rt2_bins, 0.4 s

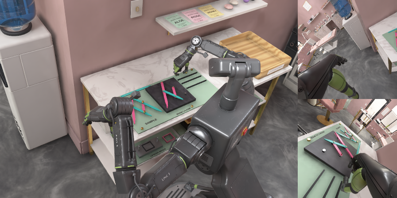R 471 -413 78, -1 1 -100, 29 96 0, 17, tips 17 24 107, 17 69 108, 6 43 74, -10 41 66, -21 39 60. L 344 372 357, 0 0 -100, -100 0 0, 96, tips 15 12 123, 21 -106 124, 4 -106 125, -13 -107 122, -28 -104 102. Base. Camera -244 932 1289, 41 -60 -69, -78 -62 7

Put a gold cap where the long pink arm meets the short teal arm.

0 139 79 128 128 128 91 219 128 131 127 128 126 128 128 128 128 128 128 128 128 129 128 128 128 128 128 128 128 0 128 128 128 128 128 128 128 128 128 128 128 128 128 128 128 128 128 128
